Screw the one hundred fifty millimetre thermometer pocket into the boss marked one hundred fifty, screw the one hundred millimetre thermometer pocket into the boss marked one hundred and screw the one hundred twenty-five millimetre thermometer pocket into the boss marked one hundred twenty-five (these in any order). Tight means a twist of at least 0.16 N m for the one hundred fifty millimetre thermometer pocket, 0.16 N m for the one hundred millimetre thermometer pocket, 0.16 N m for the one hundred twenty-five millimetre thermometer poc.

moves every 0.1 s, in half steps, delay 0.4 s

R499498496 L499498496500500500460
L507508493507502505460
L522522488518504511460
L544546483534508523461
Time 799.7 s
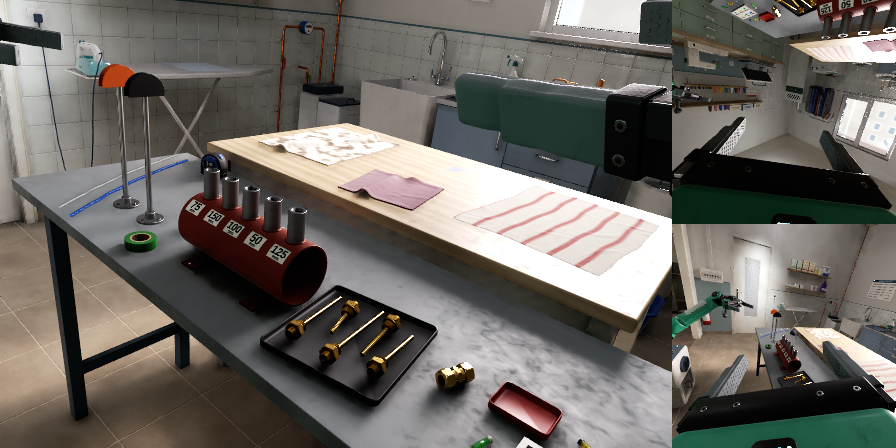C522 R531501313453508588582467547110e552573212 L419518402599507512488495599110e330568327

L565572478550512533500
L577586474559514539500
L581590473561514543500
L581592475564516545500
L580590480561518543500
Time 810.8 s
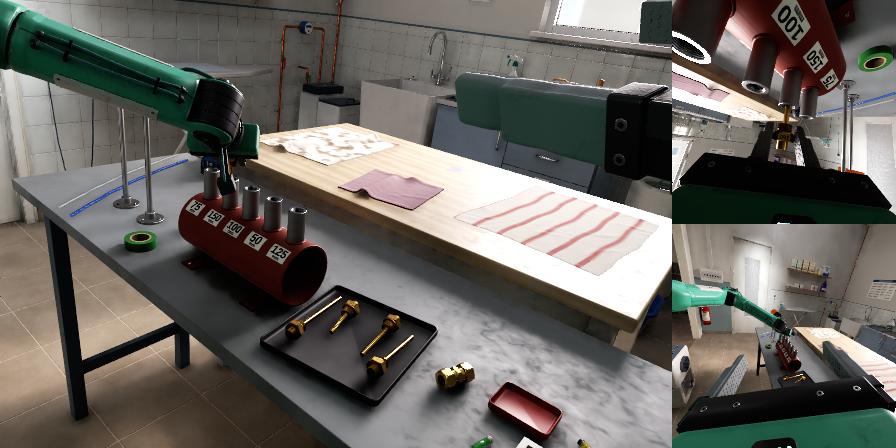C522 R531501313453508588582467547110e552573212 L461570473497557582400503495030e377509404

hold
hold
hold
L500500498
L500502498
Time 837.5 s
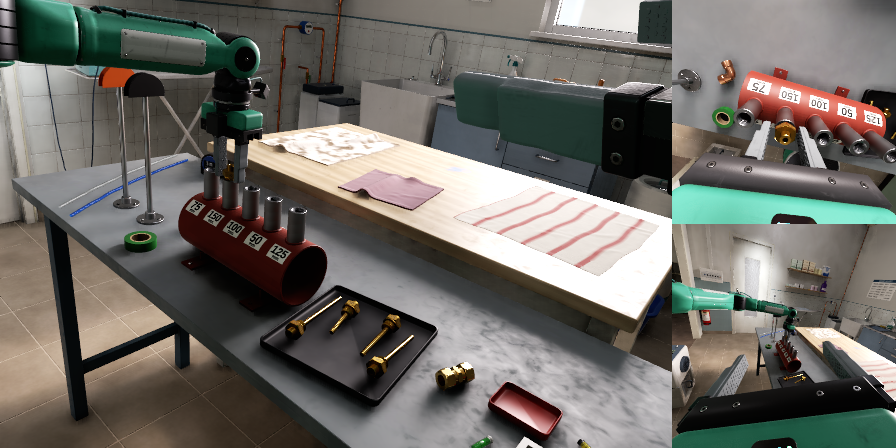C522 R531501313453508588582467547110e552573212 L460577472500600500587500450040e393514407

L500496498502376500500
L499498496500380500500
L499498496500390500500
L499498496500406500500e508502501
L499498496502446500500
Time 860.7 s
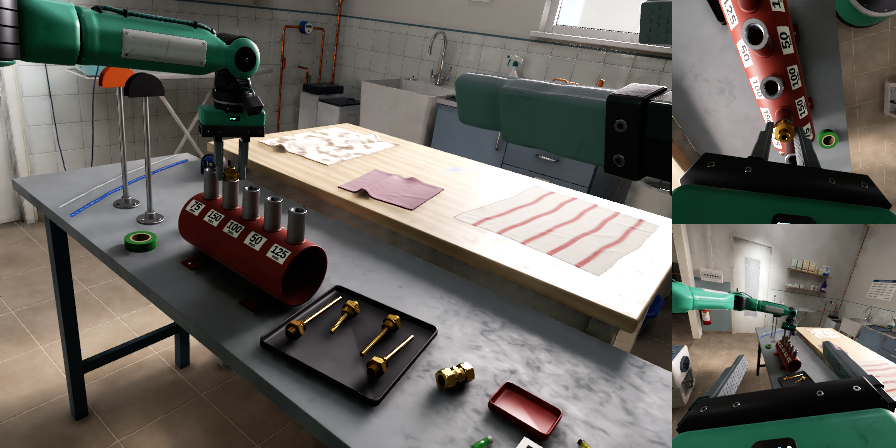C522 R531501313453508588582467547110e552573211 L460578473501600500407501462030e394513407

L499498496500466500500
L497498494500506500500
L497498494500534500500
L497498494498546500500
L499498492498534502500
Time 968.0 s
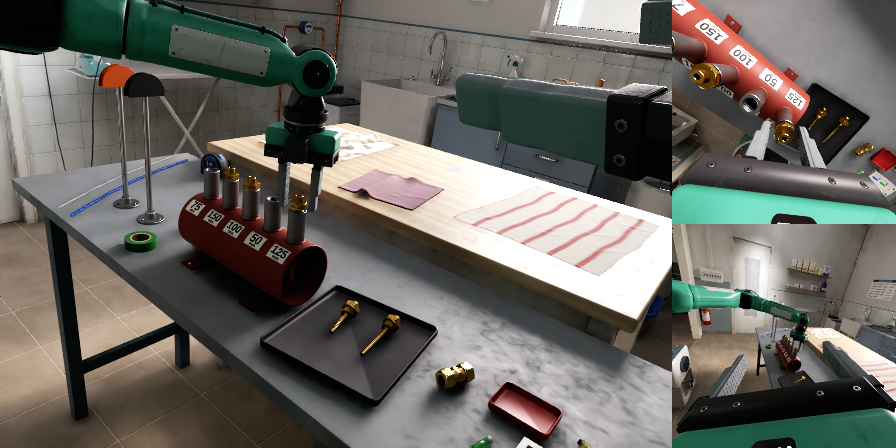C522 R531501313453508588582467547110e552573211 L494577442500600500599500488040e408507408

L497498496500406500500e510498500
L500496498500444500500
hold
hold
hold
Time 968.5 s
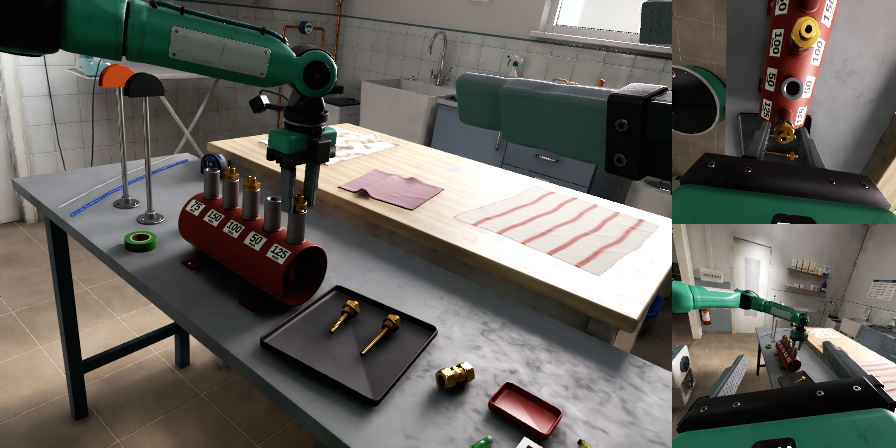C522 R531501313453508588582467547110e552573212 L494577442500600500559500581040e408508408

L499498496500536500461
L499500496500572500500
L499500496500600500500
L500500498500614500500e506500499
L500498498500622500500
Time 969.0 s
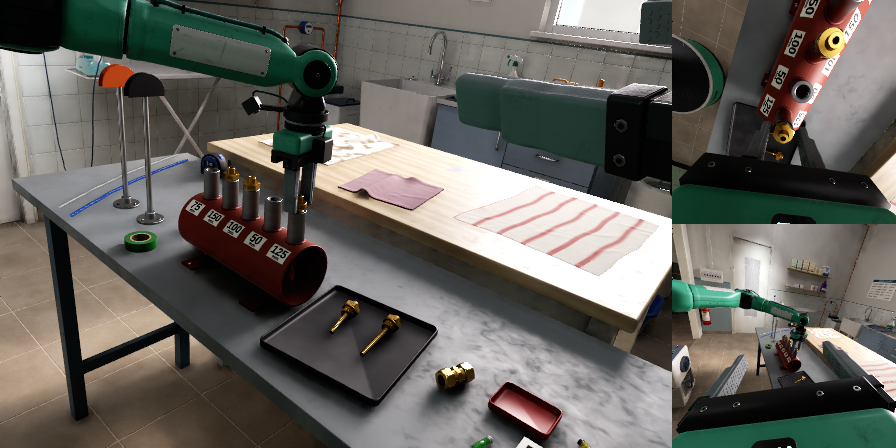C522 R531501313453508588582467547110e552572211 L494577442500600500547500588039e408507408

L500498498500624500500
L500498498500624500500e506500499
L500498498500624500500
L500498498500624500500
L500498498500624500500e508500501
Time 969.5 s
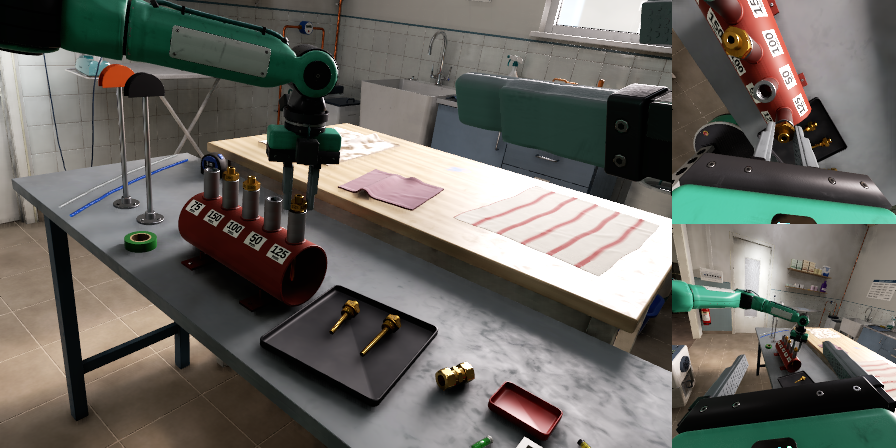C522 R531501313453508588582467547110e552572211 L494577442500600500599500511027e408507408

L500498498500624500500
L500498498500624500500
L500498498500624500500e510500500
L500498498500622500500
L500498498500622500500
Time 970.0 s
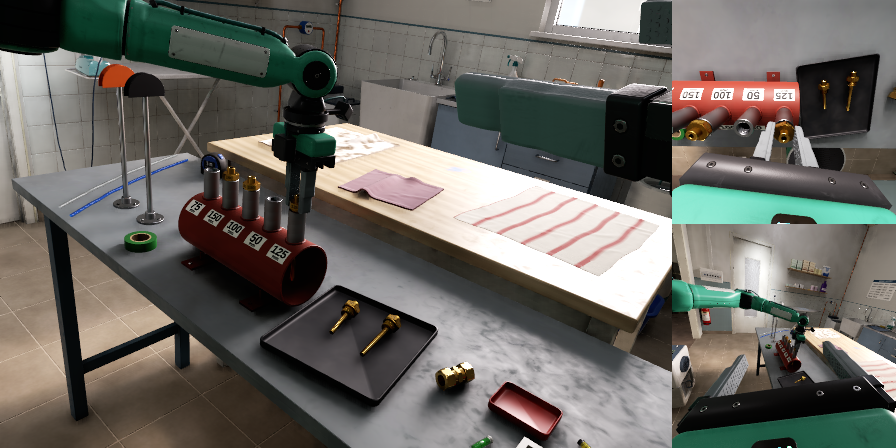C522 R531501313453508588582467547110e552572211 L494577442500600500553500415027e408507408

L500498498500622502500e508502499
L500498498500622502500
L500498498500620500500
L500498498500612500500e510500500
L500496498500588500513
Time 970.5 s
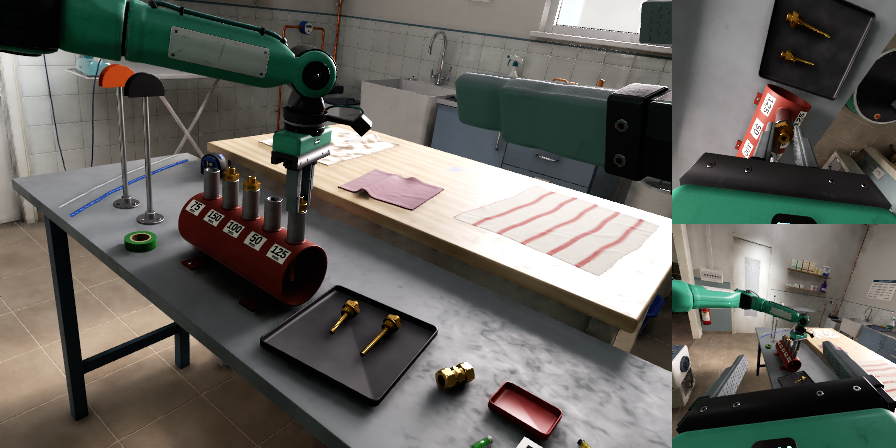C522 R531501313453508588582467547110e552572211 L494577442501600500447501415027e408508408

L500496498500520500500
L500498498500452500500
L497498496500406500500e508500501
L497498496500386500500
L499496496500378500500
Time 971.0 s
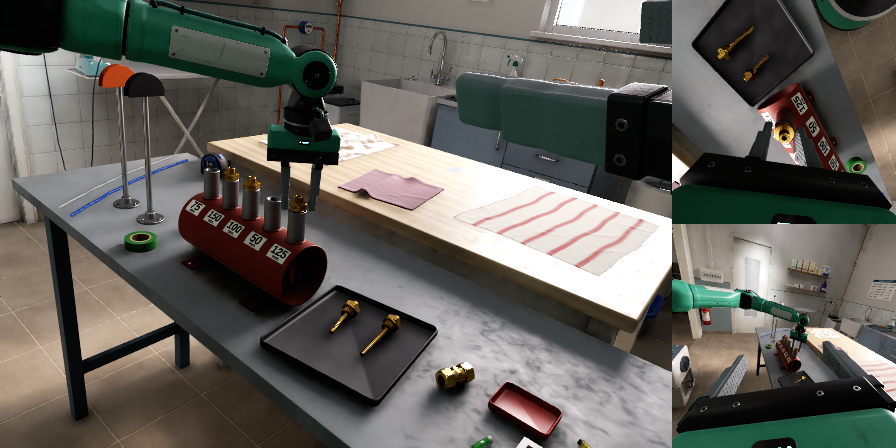C522 R531501313453508588582467547110e551572211 L494577442501600500400501490040e408507408

L499498496500378500500e510500500
L500498498500378502500
L500496498500376500500
L499498496500376500500e504500499
L497498496500376500500
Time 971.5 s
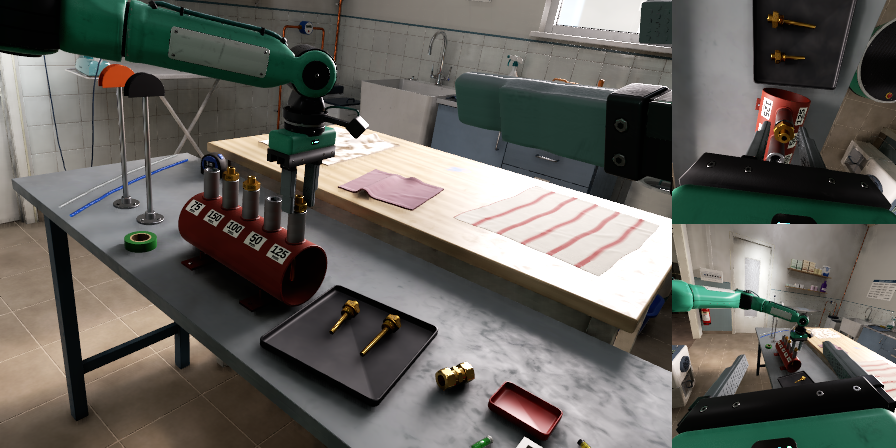C522 R531501313453508588582467547110e552572211 L494577442501600500447500415040e408508408

L500496498500378500500
L500496498500378500500e508498499
L497498496500378500500
L499496496500378500500
L499498496500376500500e504502499
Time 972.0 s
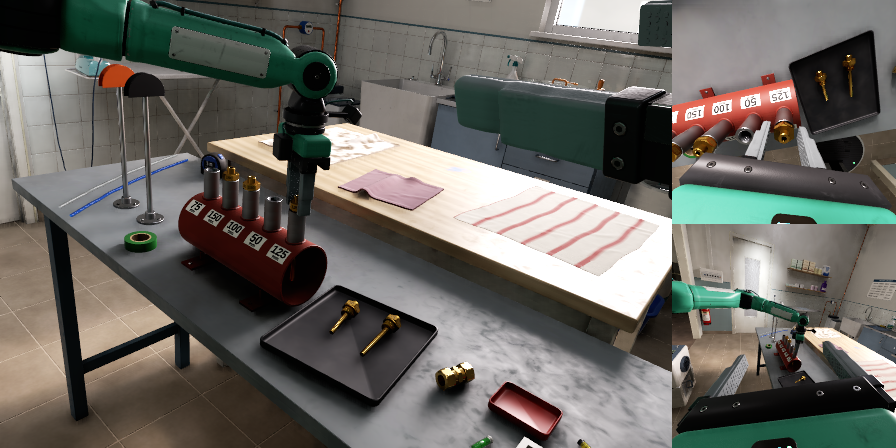C522 R531501313453508588582467547110e552573212 L494577442500600500553500415040e408507408

L500498498500376500500
L500496498502376500500
L500496498502380500500e506498499
L497498496500390500500
L499496496500408500500
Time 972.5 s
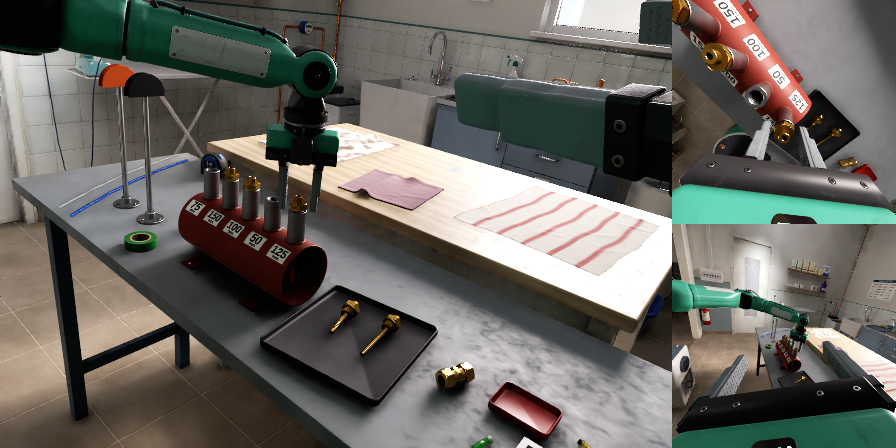C522 R531501313453508588582467547110e552572211 L494577442500600500599500511040e408507408

L499498496500446500500
L502498498500480500500
L500498498
hold
hold
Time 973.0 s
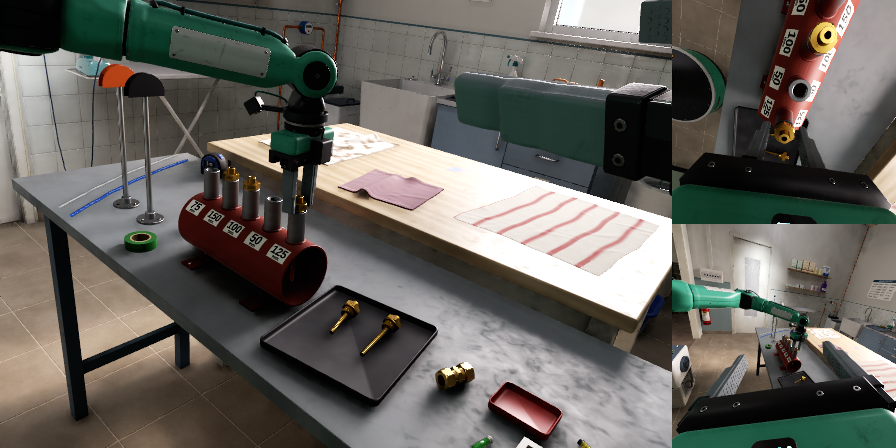C522 R531501313453508588582467547110e552572211 L494577442500600500549500587040e408507408

hold
hold
hold
L497496496
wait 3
L500498498500534500461
L500500498500570500500e506498499
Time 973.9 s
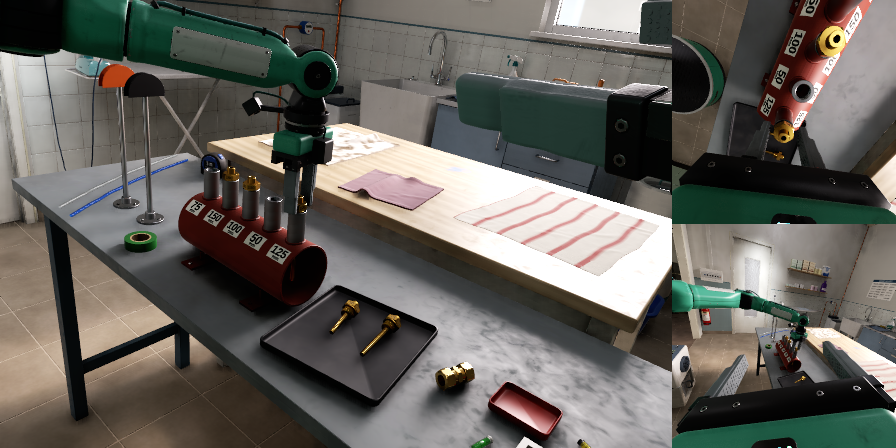C522 R531501313453508588582467547110e552572211 L494577442500600500546500589040e408508408

L500500498500600500500
L499500496500614500500
L499500496500622500500e506500499
L499500496500624500500
L499500496500624500500
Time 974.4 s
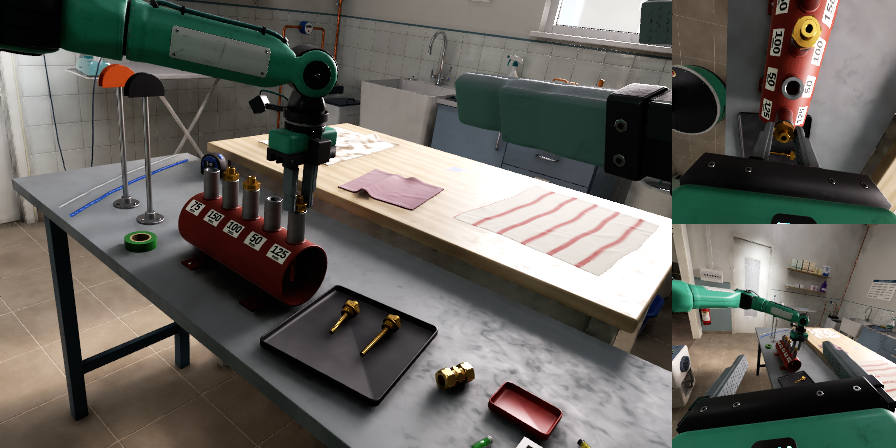C522 R531501313453508588582467547110e552572211 L494577442500600500572500570029e408507408

L497500496500624500500e506502501
L497500496500624500500
L497500496500622500500
L497498496500624500500e508500501
L497498496500624502500
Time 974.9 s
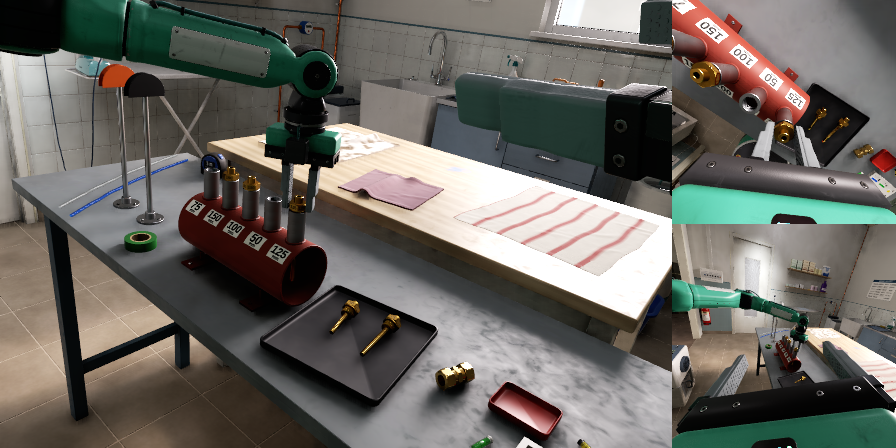C522 R531501313453508588582467547110e551572211 L494577442500600500594500467029e408508408

L497498496500622502500
L497498496500622502500e512500500
L497498496500624500500
L497498496500624500500
L497498496500624500500e512502502
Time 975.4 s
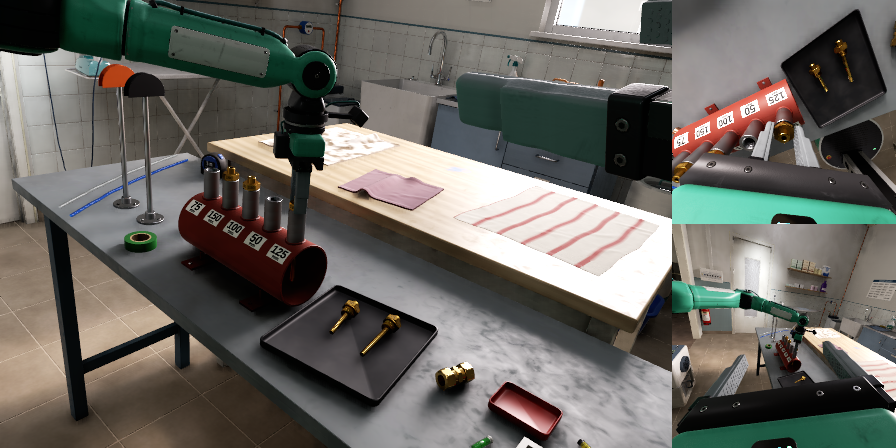C522 R531501313453508588582467547110e552573212 L494577442500600500512500401029e408507408

L498498498500622502500
L498498498500610502500
L498498498500586500510
L498498498500520500500e510498500
L499498496500452500500
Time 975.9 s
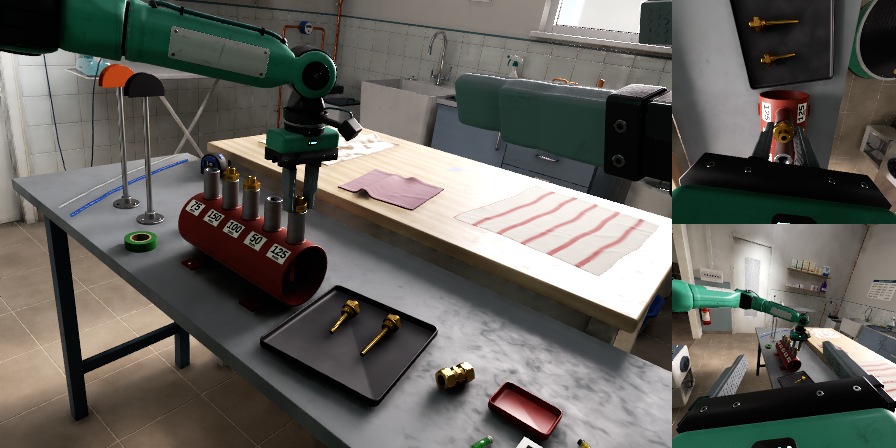C522 R531501313453508588582467547110e552572211 L494577442501600500416501446029e408507408

L501496496500406500500
L499496496500386500500e508500501
L500496498500378502500
L500496498500378500500
L500498498500378500500e506500499
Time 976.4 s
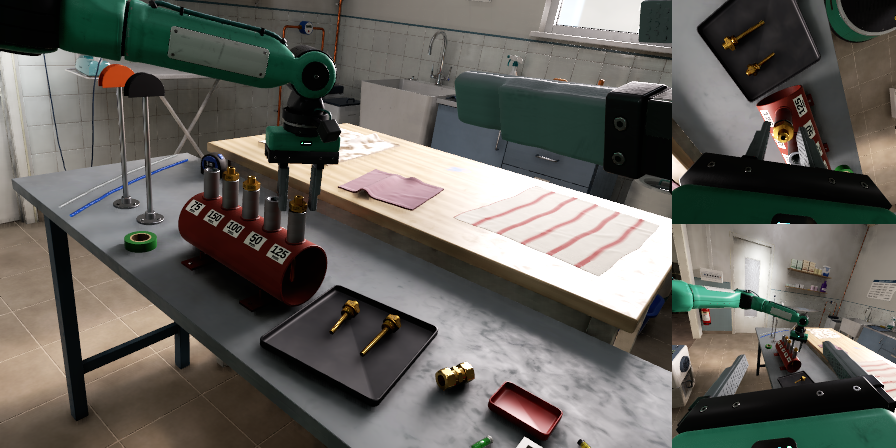C522 R531501313452508588582467547110e552572211 L494577442501600500406501465039e408507408

L497498496500378500500
L499496496500376500500
L499498496500376500500e506500499
L500498498500378500500
L500496498500376500500
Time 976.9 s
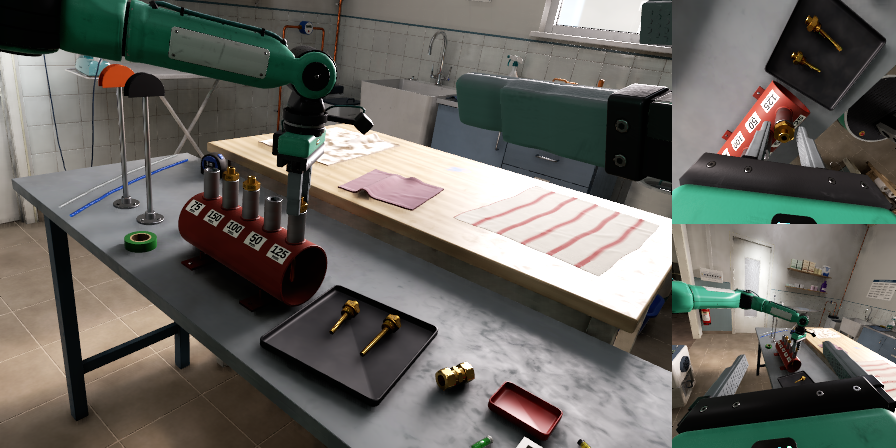C522 R531501313453508588582467547110e552573212 L494577442500600500489500401039e408508408

L499498496500376500500e510500500
L500496498500376500500
L500496498502378500500
L497498496500378500500e508502501
L499498496500378500500
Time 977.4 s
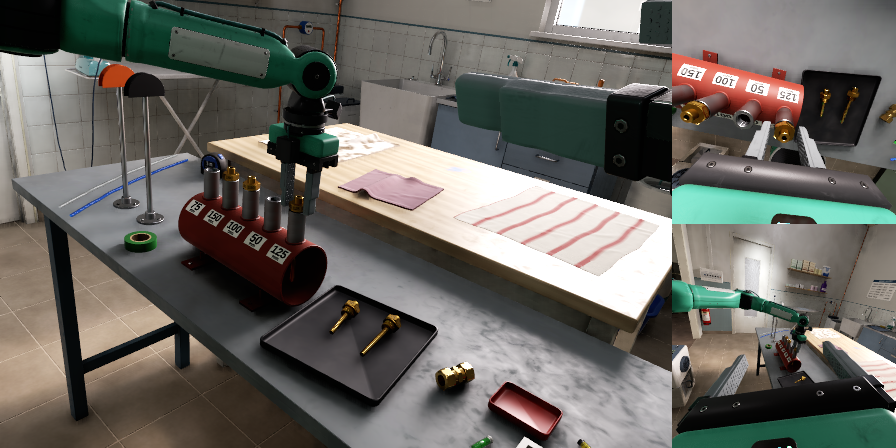C522 R531501313453508588582467547110e552572211 L494577442500600500585500447039e408508408

L500496498500378500500
L500498498502390500500e504500499
L500498498502408500500
L499496496500444500500
hold
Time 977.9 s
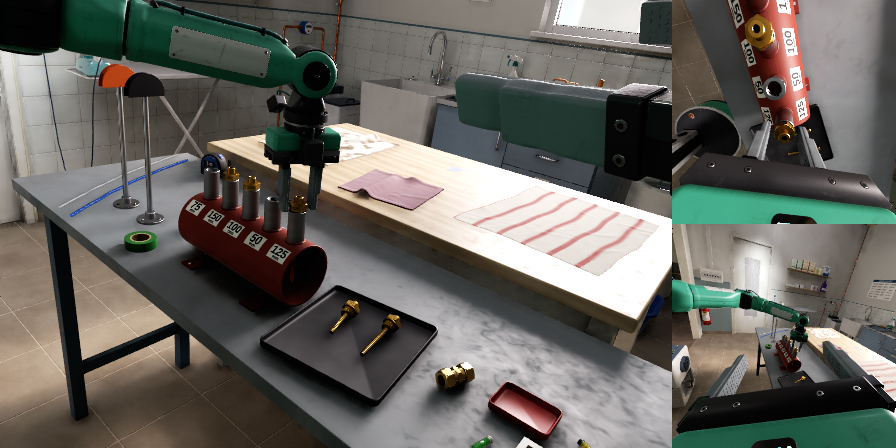C522 R531501313453508588582467547110e552572211 L494577442500600500585500553039e408507408

L497498496500496500500
hold
hold
L500498498500502500461
L500496498500504500500
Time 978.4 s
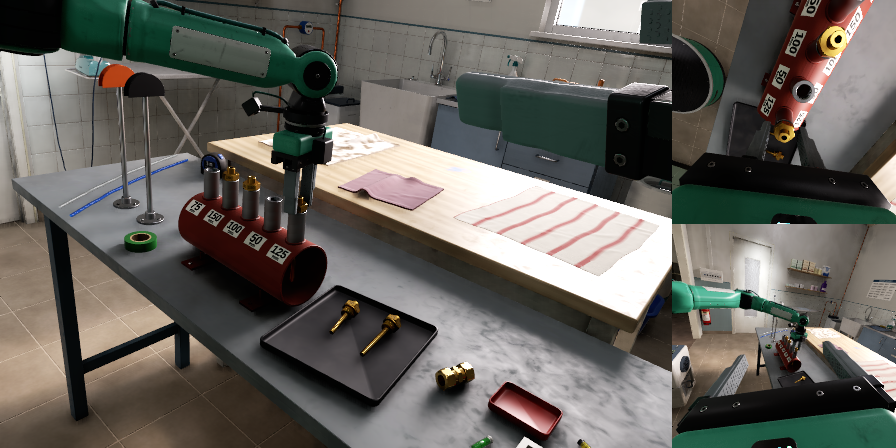C522 R531501313453508588582467547110e552573212 L494577442500600500545500589039e408507408

L500496498500516500500
L500496498500532500500
L500496498500566500500e508498499
L500496498500598500500
L500496498500614500500
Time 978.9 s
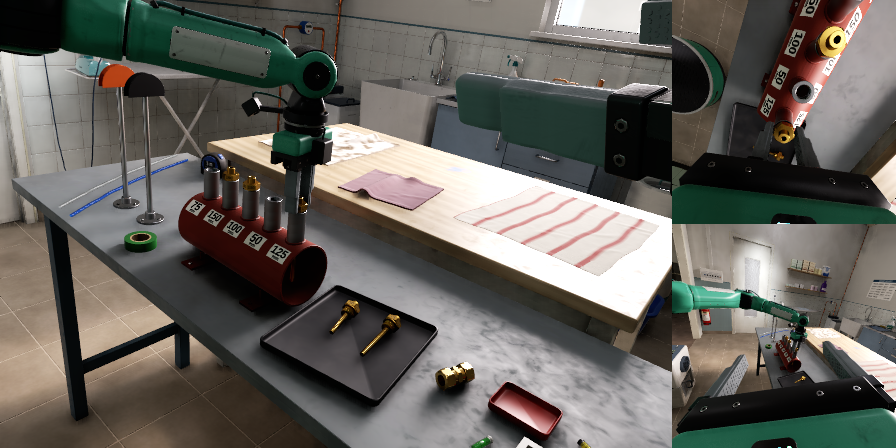C522 R531501313453508588582467547110e552573212 L494577442500600500547500588030e408507408

L497496496500616500500e508500501
L497496496500616500500
L497496496500616500500
L497496496500616500500e508500501
L497496496500616500500
